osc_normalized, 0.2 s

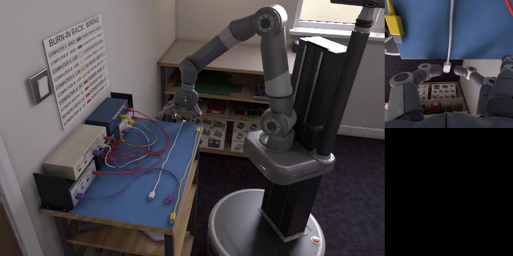R 337 -344 4, 9 -5 -99, 84 -53 10, 23, tips 0 -25 157, 30 120 161, 0 21 160, -30 115 164. Base. Camera 811 856 756, -34 -78 -52, -92 38 3

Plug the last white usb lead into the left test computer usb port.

[-0.001, 0.000, 0.029, 0.000, 0.000, 0.000, 0.70, 0.000, 0.000, 0.000, 0.000, 0.006, -0.006, 0.000, 0.000, 0.000, 0.000, 0.014, -0.017, 0.000, 0.000, 0.000]
